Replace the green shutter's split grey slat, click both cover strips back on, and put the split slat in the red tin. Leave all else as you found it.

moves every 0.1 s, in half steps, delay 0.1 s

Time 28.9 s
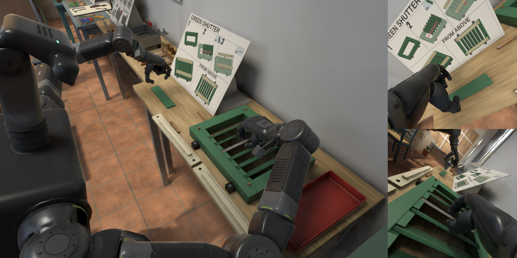C541 R537634391482593533455463581014t515532624i523562625m506562625r490540566l479539559e521617294 L460622475500600500413500451026t516481614i515425616m506456573r490460565l479461558e362593463

Lt500505494i500495494m500500501r500500501
Rt500503500i500498500m500497500
Rt500505500i500497500m500495500
Ri500497500
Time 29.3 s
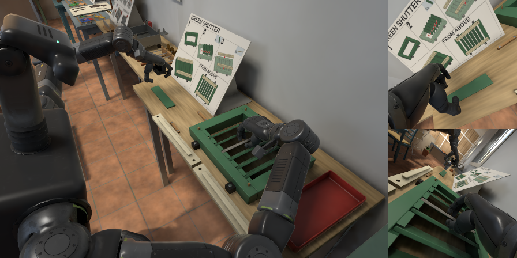C541 R537634391482593533455463581012t515533624i523561625m506561625r490540566l479539559e521617294 L460622475500600500413500451032t516486608i516421609m506456574r490460566l478461560e362593463

Rt500505500i500496500m500495500
Rt500503500m500495500
Rt500499500i500496501m499500500
Rt500503499i500501500m500498499
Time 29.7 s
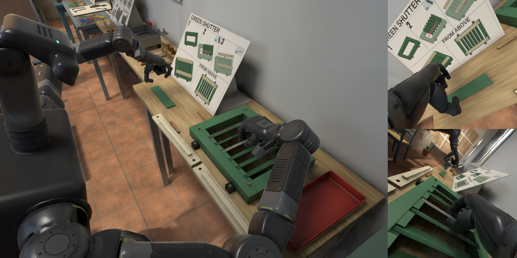C541 R537634391482593533455463581005t515536625i523557625m507557626r490540566l479539559e521617294 L460622475500600500413500451033t516486608i516421609m506456574r490460566l478461560e362593463

Rt500508498i500499499m500497498r500500498l500500499
R500496496r500500497l500500497
R502488490i500498499
R506478482i499497499m499496498r500500497
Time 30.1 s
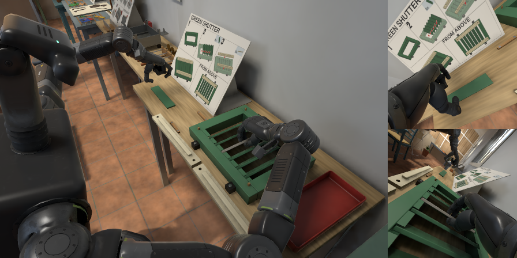C541 R537634391482593533455463581004t515538625i524558625m507557626r490540564l479539557e521617294 L460622475500600500413500451033t516486608i516421609m506456574r490460566l478461560e362593463

R508472479m499495498r500500497l500500498
R510472478l500501498 L498496496
R510472478
R510472478t501506498r500501498l500501498
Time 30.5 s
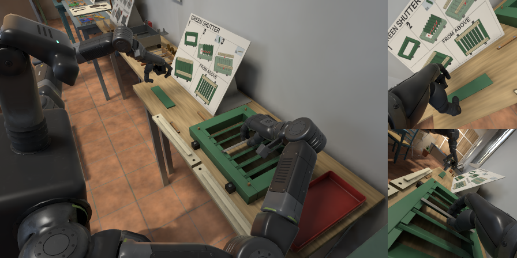C541 R539629388482593533455463581004t515538625i523557625m506557626r490540561l478540555e522615292 L460622475500600500413500451033t516486608i516421609m506456574r490460566l478461560e362593463

R511468476
R514462472
R515456465
R515454465e505472487
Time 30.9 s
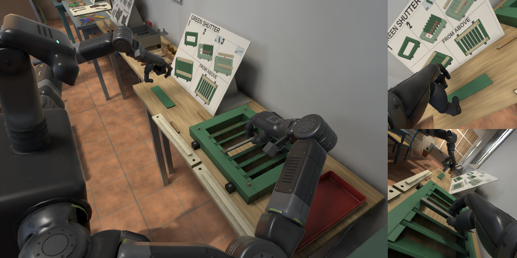C541 R542623384482593533455463581003t515538624i523557625m506556625r490541559l478541553e522612290 L460622475500600500413500451033t516486608i516421609m506456574r490460566l478461560e362593463

R510468474
hold
hold
hold
